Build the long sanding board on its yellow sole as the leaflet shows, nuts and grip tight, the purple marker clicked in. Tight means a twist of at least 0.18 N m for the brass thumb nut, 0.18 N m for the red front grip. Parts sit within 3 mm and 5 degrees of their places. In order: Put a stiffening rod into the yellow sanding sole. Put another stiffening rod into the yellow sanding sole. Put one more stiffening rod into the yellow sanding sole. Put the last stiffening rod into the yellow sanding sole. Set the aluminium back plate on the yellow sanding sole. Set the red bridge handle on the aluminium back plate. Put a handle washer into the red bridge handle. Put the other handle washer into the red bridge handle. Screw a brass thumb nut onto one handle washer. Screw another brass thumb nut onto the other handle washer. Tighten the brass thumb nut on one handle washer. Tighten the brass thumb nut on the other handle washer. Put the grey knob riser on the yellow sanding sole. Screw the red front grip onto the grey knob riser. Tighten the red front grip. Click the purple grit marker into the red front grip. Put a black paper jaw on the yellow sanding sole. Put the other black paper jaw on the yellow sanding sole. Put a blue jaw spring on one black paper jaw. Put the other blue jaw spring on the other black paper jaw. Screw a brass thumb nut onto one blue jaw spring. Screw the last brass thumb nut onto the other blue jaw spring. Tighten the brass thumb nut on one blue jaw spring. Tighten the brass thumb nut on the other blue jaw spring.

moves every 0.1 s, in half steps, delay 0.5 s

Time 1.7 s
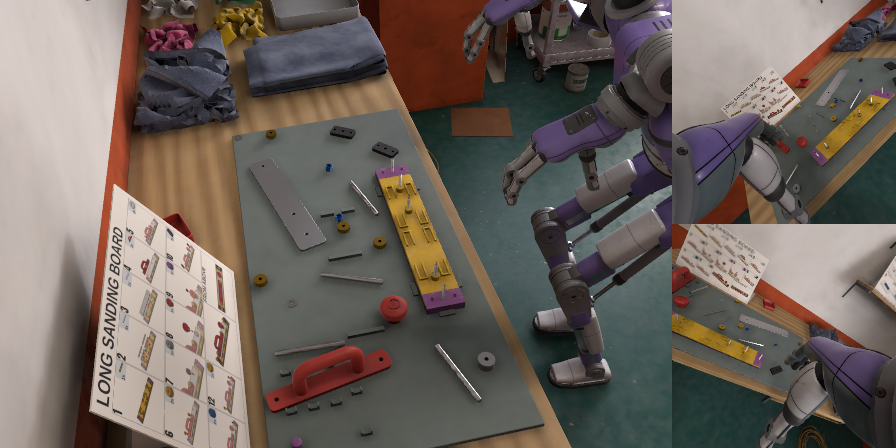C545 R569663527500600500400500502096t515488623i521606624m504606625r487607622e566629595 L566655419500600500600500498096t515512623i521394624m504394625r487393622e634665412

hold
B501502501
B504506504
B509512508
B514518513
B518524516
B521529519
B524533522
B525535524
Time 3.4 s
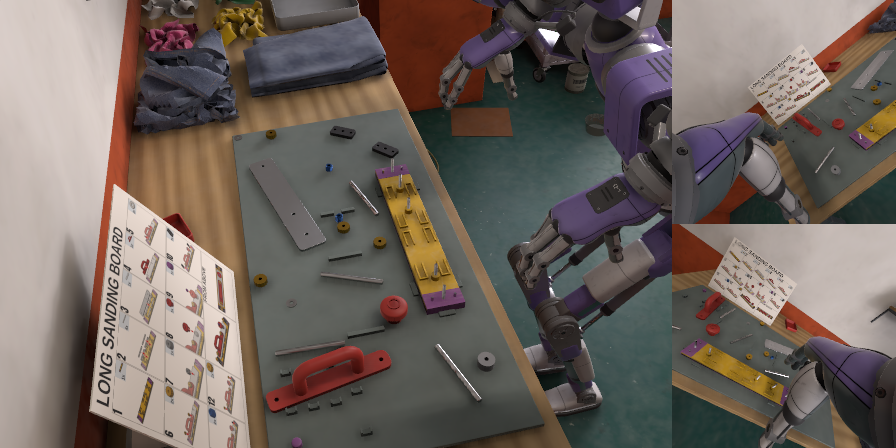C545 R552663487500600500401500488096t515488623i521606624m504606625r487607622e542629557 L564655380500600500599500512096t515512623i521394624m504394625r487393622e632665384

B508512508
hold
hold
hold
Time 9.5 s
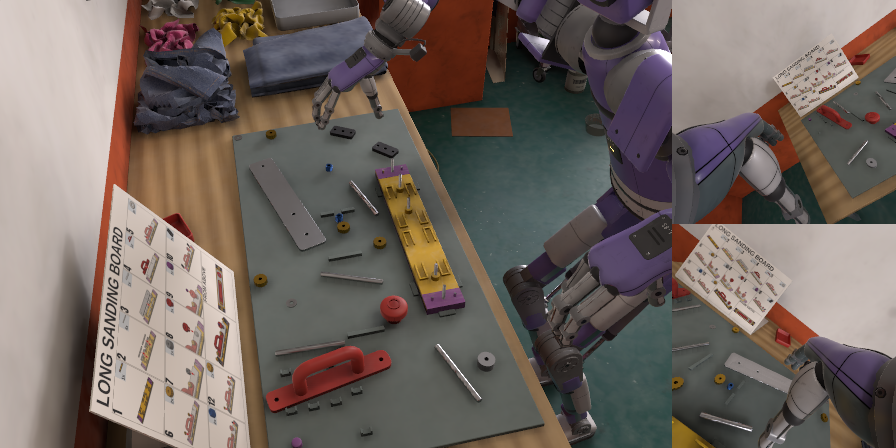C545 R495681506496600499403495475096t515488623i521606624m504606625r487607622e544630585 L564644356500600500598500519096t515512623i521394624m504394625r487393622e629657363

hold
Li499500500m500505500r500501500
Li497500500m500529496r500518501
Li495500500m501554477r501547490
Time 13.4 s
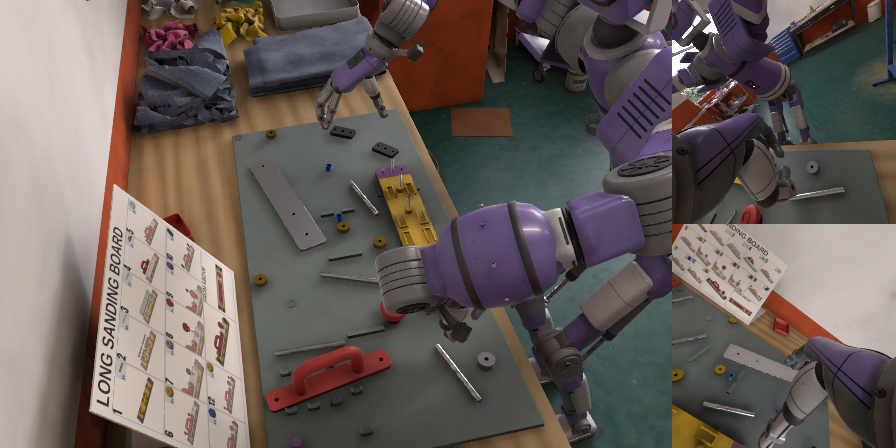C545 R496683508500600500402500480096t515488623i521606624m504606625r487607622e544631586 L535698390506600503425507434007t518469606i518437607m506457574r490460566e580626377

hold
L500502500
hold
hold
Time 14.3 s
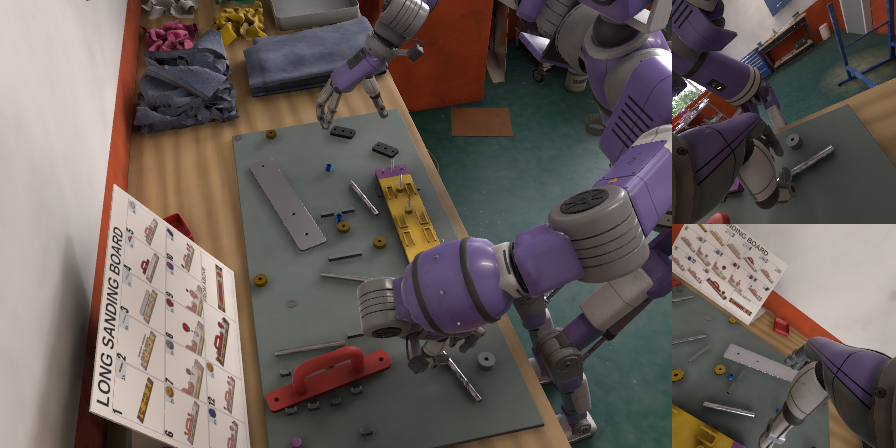C545 R496683508500600500402500480096t515488623i521606624m504606625r487607622e544631586 L532721393506600503412507453009t518470606i518435608m506457574r490459566e569642382

L500524500
L500514500
Lt500501501
Lt500502502
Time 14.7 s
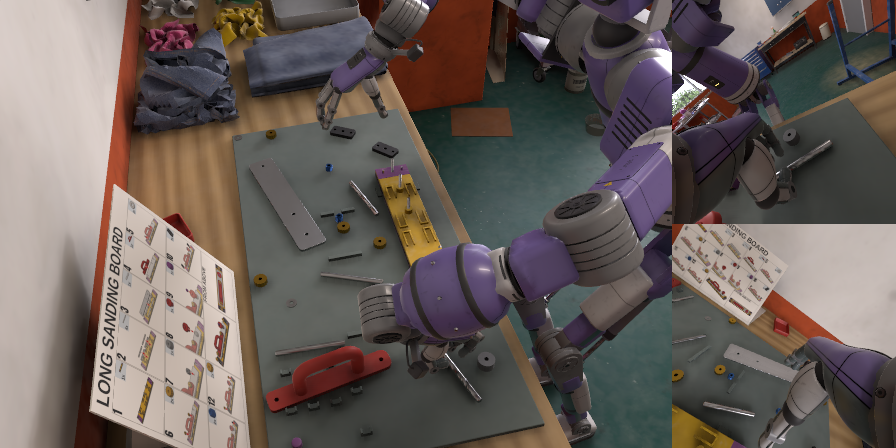C545 R496683508500600500402500480096t515488623i521606624m504606625r487607622e544631586 L532726394506600503412507453009t518470606i518435608m506457574r490459566e567645383

hold
Lt500502503
L503506499t500497502i500504500
L503502499
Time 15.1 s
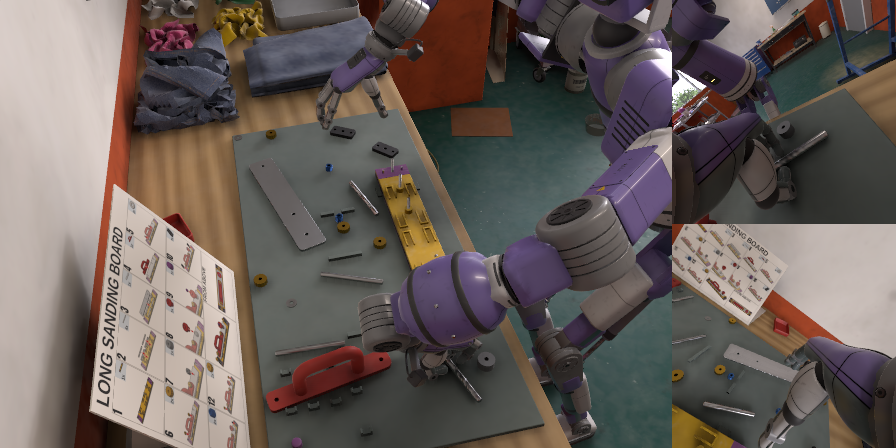C545 R496683508500600500402500480096t515488623i521606624m504606625r487607622e544631586 L532731394506600503412507453008t518469605i518435607m506457574r490459566e566647383

Lt500496501i500505500
Li500505500
L502504501
Lt500497500i500505500
Li500499500
Lt500497501
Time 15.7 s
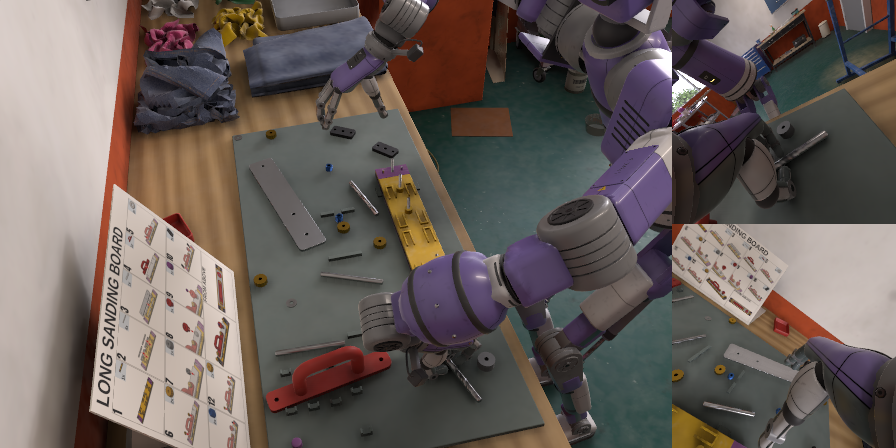C545 R496683508500600500402500480096t515488623i521606624m504606625r487607622e544631586 L532731394506600503412506453006t517469606i518438607m506457574r490459566e567647383

Lt500500501i500501500
Lt500500499i500504499m500500499r500500499
Lt501497498i501506497m500500497r500500497
Li501505498
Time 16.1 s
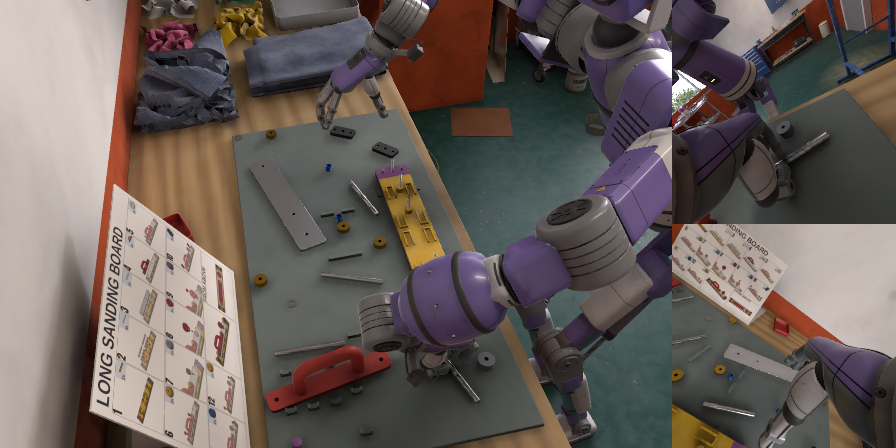C545 R496683508500600500402500480096t515488623i521606624m504606625r487607622e544631586 L532731394506600503412507453001t517466606i518443608m506457574r490459566e566647383

Lm500500497r500500497
Lm500500497r500500497
L502498501t500496499m500500497
L502492501i500504499m500500497r500500497
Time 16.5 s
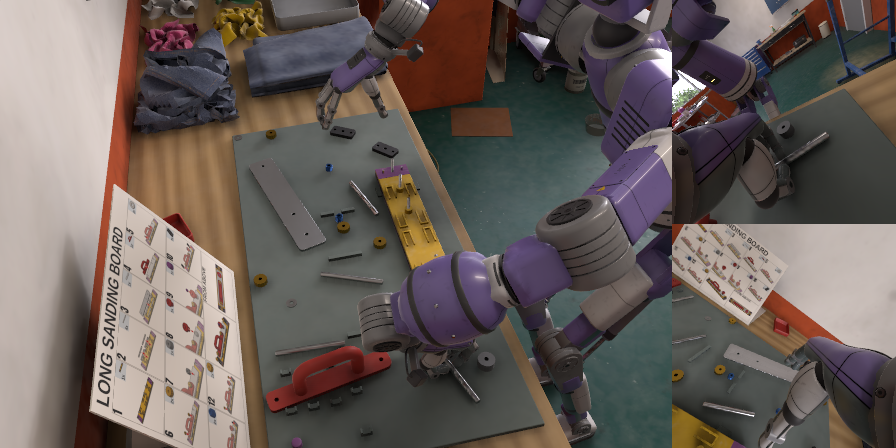C545 R496683508500600500402500480096t515488623i521606624m504606625r487607622e544631586 L532731394506600503412507453001t517466606i518443608m506457573r490459566e566647383

L503484499m500500497r500500497
L501474498
L500466500t501495499i501505498m500500497r500499497
L499458502
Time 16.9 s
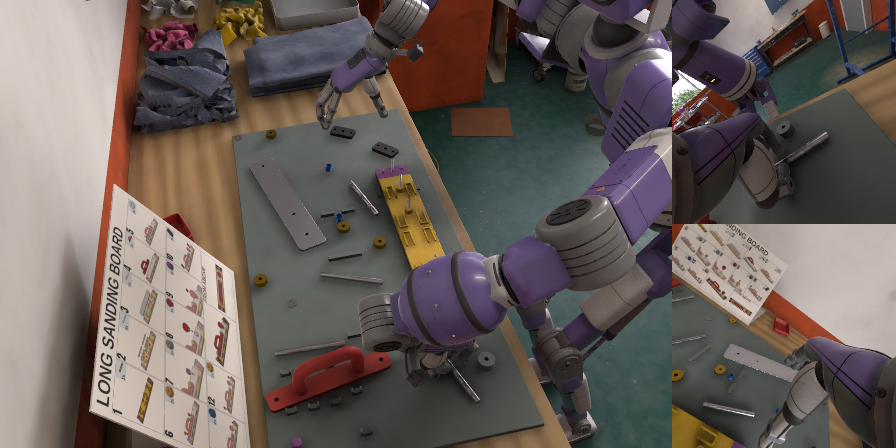C545 R496683508500600500402500480096t515488623i521606624m504606625r487607622e544631586 L532731394506600503412507453000t518465605i519445607m506457569r490459562e566647383

L500466500
L500482500i501505497m500499498r500499499
hold
hold
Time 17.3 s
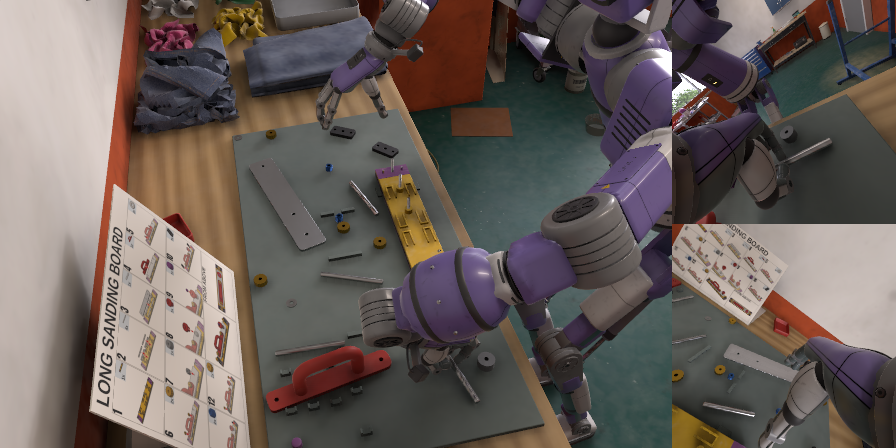C545 R496683508500600500402500480096t515488623i521606624m504606625r487607622e544631586 L532727394506600503412507453000t517465606i519445608m506457566r490459558e567645383

hold
hold
hold
Le505514494
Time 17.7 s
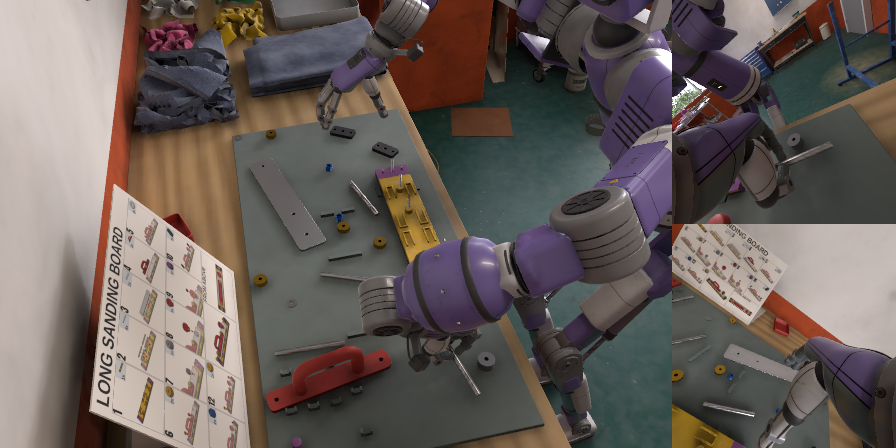C545 R496683508500600500402500480096t515488623i521606624m504606625r487607622e544631586 L532721394506600503412507453000t518464606i519445608m506456563r490458556e569642381

Le509524489
Le512528488
L500498500e511526490
L498484504500494500500e510508492
L499470511500484500500e513486491
L496462523500466500500
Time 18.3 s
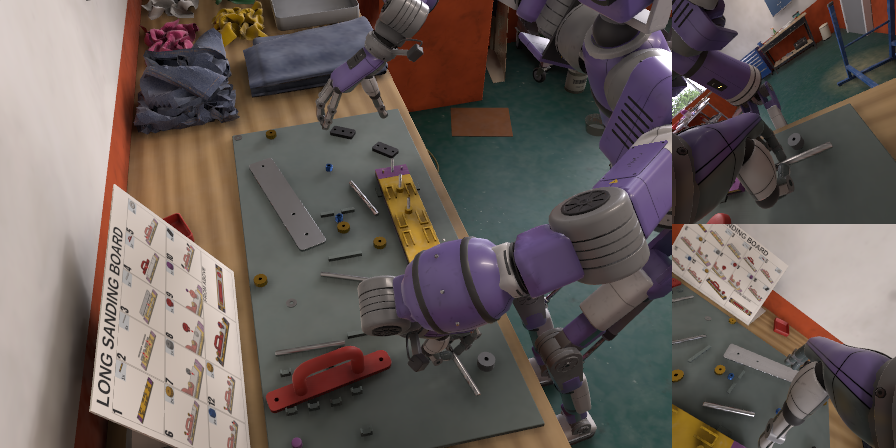C545 R496683508500600500402500480096t515488623i521606624m504606625r487607622e544631586 L532721394506600503412507453000t518464606i519445608m506456563r490458556e569643381

L496464533500450500500
L493470539500442500500
L493476543502438501500
L493482543502434501500
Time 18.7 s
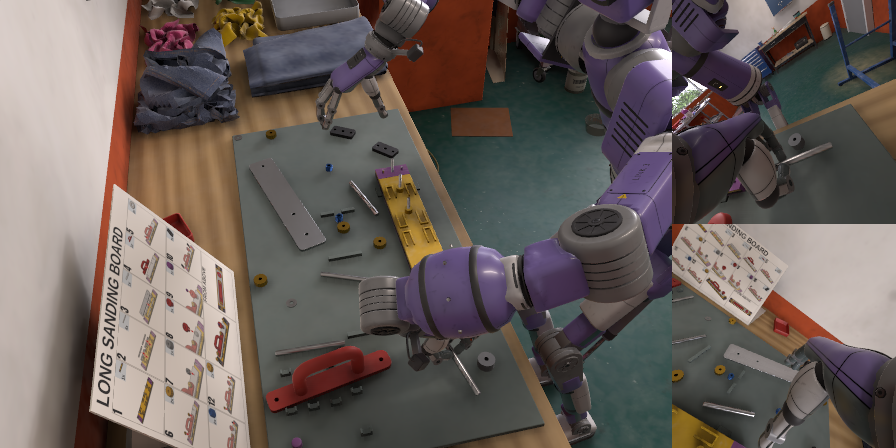C545 R496683508500600500402500480096t515488623i521606624m504606625r487607622e544631586 L532720394506600503413507452000t518464606i519445608m506456563r490458556e572647379

L493486543503432499500
L493490543502434501500
L493492545502434501500
L493492545502434501500
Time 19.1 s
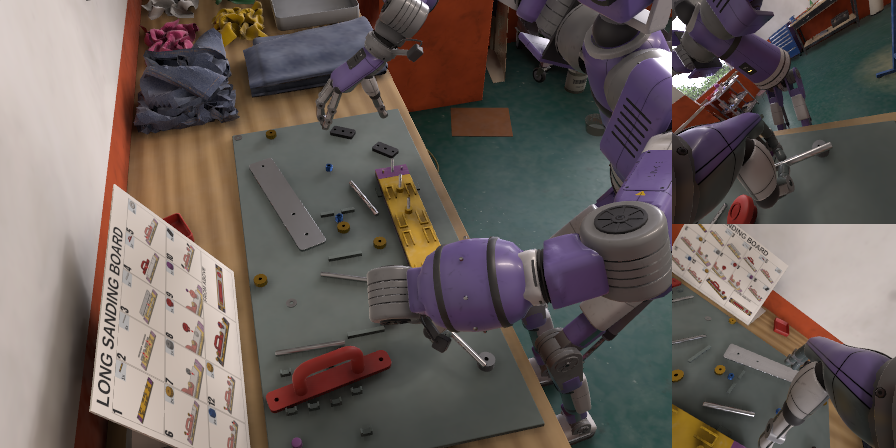C545 R496683508500600500402500480096t515488623i521606624m504606625r487607622e544631586 L531713401505600504432506427000t518464606i519445608m506456563r490458556e577643375

L493494545502432501500
L493496545502434501500
L493498545500432500500
L493500545500434500500
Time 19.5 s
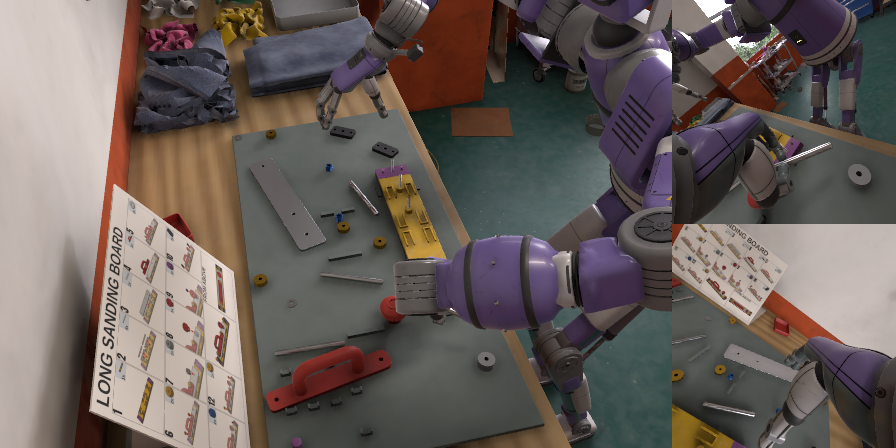C545 R496683508500600500402500480096t515488623i521606624m504606625r487607622e544631586 L529710410502600506474507404000t518464606i519445608m506456563r490458556e586642370

L493500543499436502500
L496500538501444503500e498462508
L497498531501456503500e490456513
L498500528500462500500e482458516
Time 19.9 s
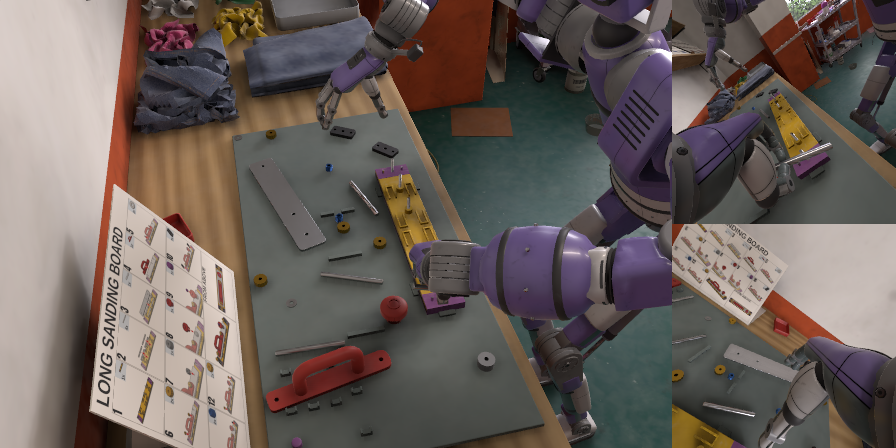C545 R496683508500600500402500480096t515488623i521606624m504606625r487607622e544631586 L527709419499600507521507403000t518464606i519445608m506456563r490458556e595640367

L497500530500462500500e482484510
L497502531502458501500e483514503
L495504531502454501500e480534500
L492504532500450500500e466536507
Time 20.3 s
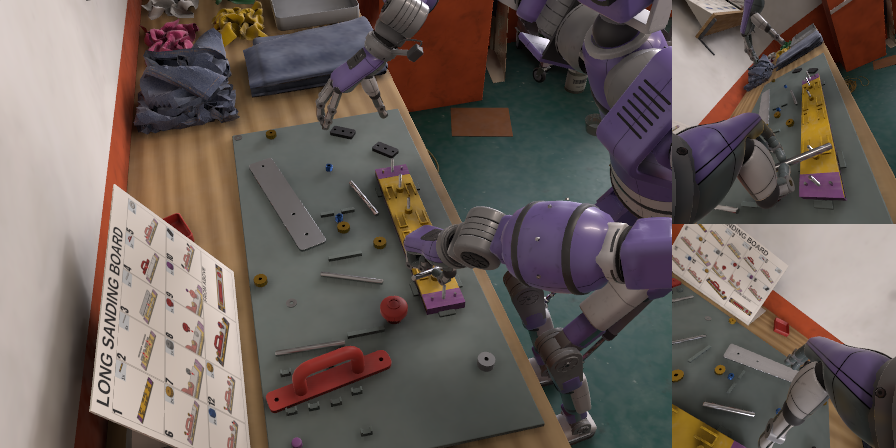C545 R496683508500600500402500480096t515488623i521606624m504606625r487607622e544631586 L526709428496600505562506422000t518464607i519445608m506456563r490458556e597633367

L492504538500440500500
L491504544501434503500
L490506546501434503500
L491510544500438500500
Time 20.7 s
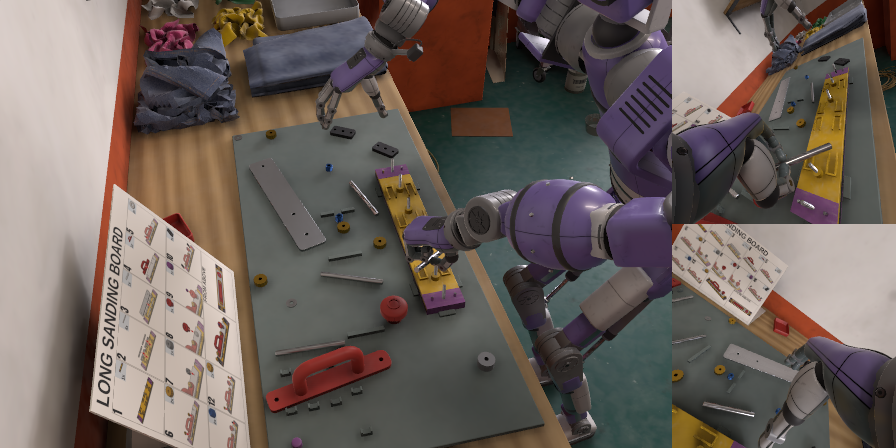C545 R496683508500600500402500480096t515488623i521606624m504606625r487607622e544631586 L525709434495600504582506442000t518464607i519445608m506456563r490458556e593630369

L492514536500448500500
L495518526500462500500
L499522513500478500500
L500522504
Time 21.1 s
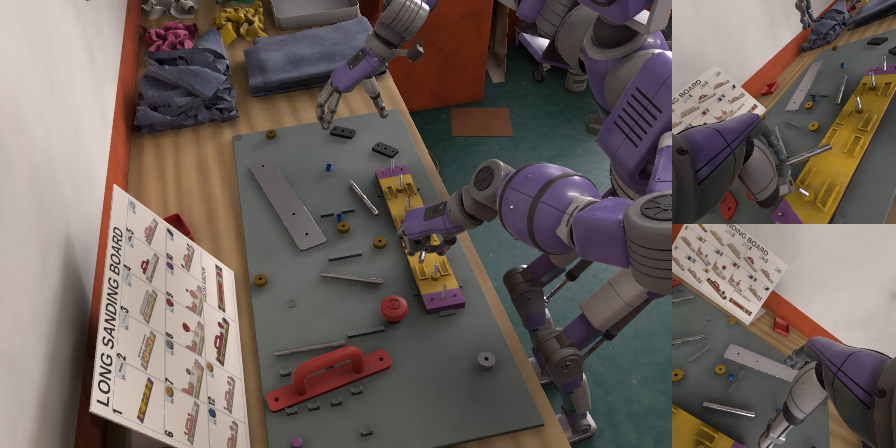C545 R496683508500600500402500480096t515488623i521606624m504606625r487607622e544631586 L524710442494600501598507480000t518464607i519445608m506456563r490458556e583636373

hold
hold
hold
L503502499500502500500
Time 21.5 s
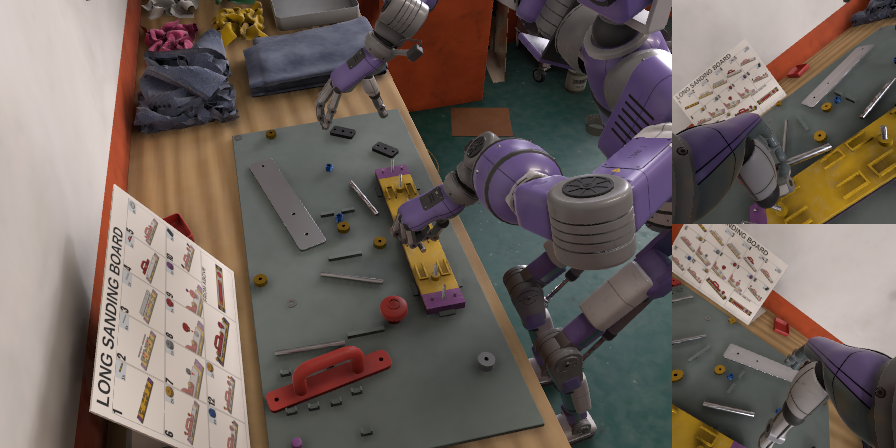C545 R496683508500600500402500480096t515488623i521606624m504606625r487607622e544631586 L522713449493600499598507517000t518464607i519445608m506456563r490458556e566639385

L503504497498504499500
L503510499
L500516500500502500500
L500524500t500495497m500499500r500499500e500526500
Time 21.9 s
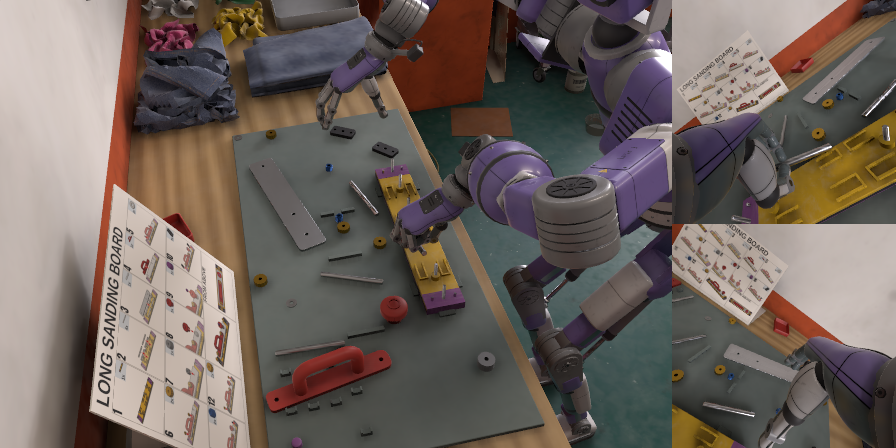C545 R496683508500600500402500480096t515488623i521606624m504606625r487607622e544631586 L522716450493600499597507521000t518465607i519445608m506456563r490458556e563641387

L500530500e497526501
L500528500
L502526501
L502520501
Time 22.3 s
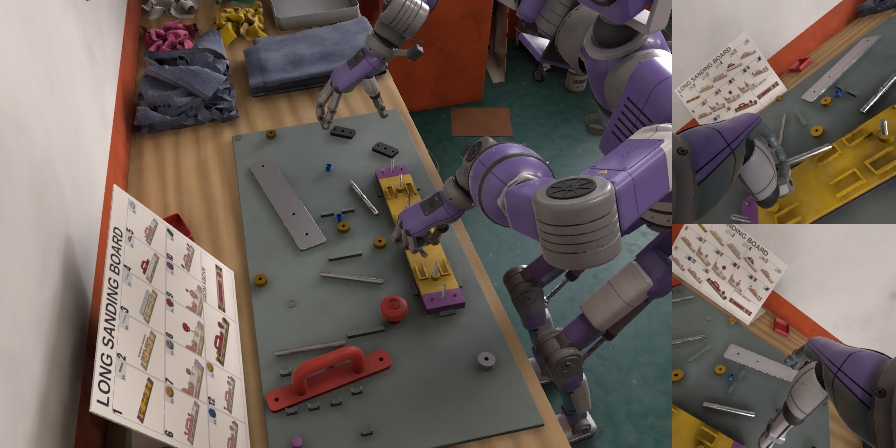C545 R496683508500600500402500480096t515488623i521606624m504606625r487607622e544631586 L522717450493600498598507519000t518465607i519445608m506456563r490458556e564641387

L500516500
hold
hold
hold
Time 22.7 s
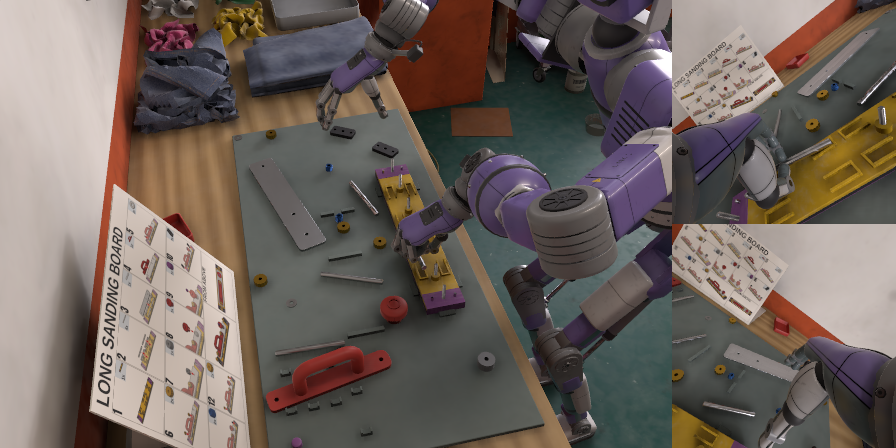C545 R496683508500600500402500480096t515488623i521606624m504606625r487607622e544631586 L522723450493600498598507519000t518465606i519445608m506455563r490457556e563645387

R497504521 Lt500497499i500503499
R493512543e525508527 Lt501500500i500501500
R489528572 Lt500501500i500499500
R487540586502502501500 Lt500502500i500498500
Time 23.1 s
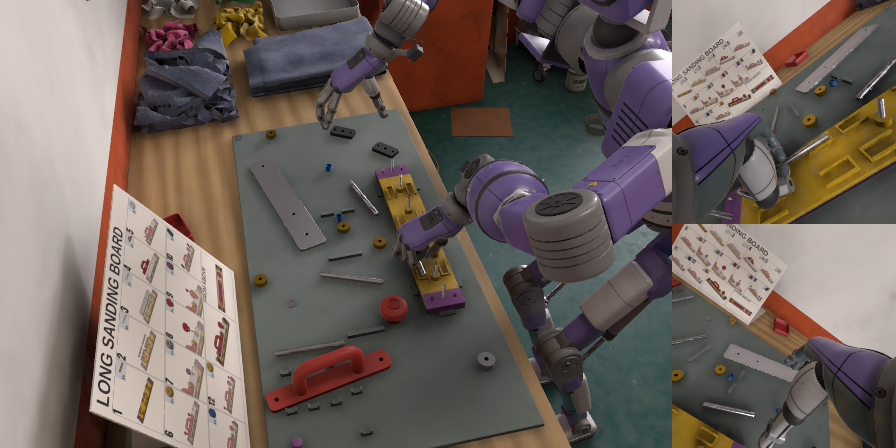C545 R496683508500600500402500480096t515488623i521606624m504606625r487607622e544631586 L522726450493600499598507519000t518464606i519445608m506455563r490457556e563647387

R487538586 Lt500503500i500497499
R487526571 L500498500t500503500i500497500
R492512541 L496484498500496500500t500505501i499493500m500501504r500502504
R498504514 L490470498500490500500t500502500i499494500m500502507r500501505
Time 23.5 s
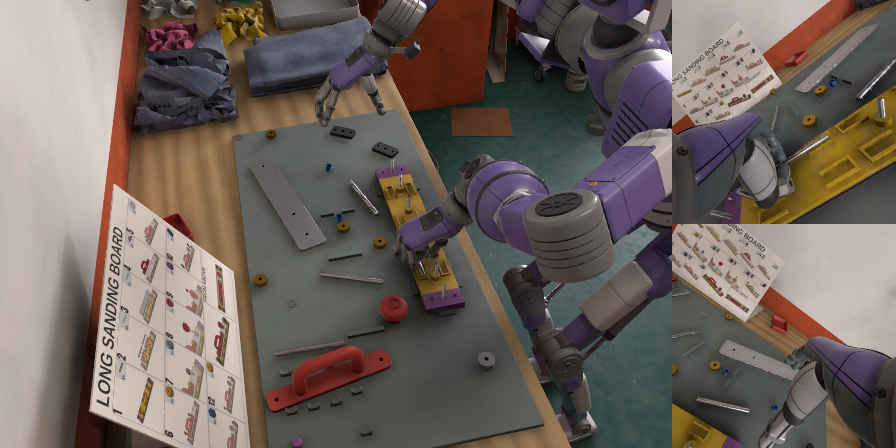C545 R495685514500600500402500480096t515488623i521606624m504606625r487607622e547632589 L522726450493600499598507519000t518465607i518445609m506455563r490457556e563647387

L470464493500468500500m500502507r500501505
L451466493499448502500m500501507r500501505e478534525
L450474490500448500500m500500505r500501505e489586519
L474490490501468498500r500501504e499570506
